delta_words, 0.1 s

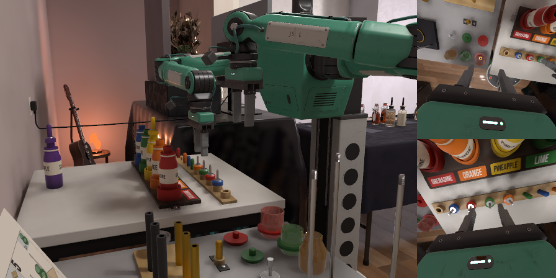R -27 263 1134, 0 100 0, -34 0 94, 52. L 80 131 883, 0 100 0, -34 0 94, 58. Base. Camera 368, 0 20 98, 100 1 0

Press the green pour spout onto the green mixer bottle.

R right 7 down 11 away 11 tipaway 0 L right 0 tipaway 0 B500500500
